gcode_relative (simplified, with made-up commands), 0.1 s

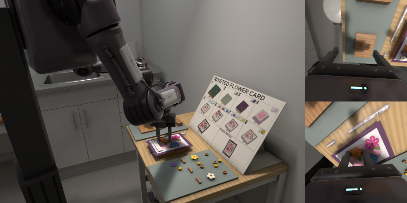R 400 -80 42, 1 0 -100, 68 -74 1, 39. L 457 125 87, 0 0 -100, -31 -95 0, 110. Base. Camera -127 -729 567, 55 75 -37, 79 -61 -6

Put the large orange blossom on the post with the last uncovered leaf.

T1 G91 G1 X0.0 Y0.0 Z0.0 A0.0 B0.0 C0.0 S54.4
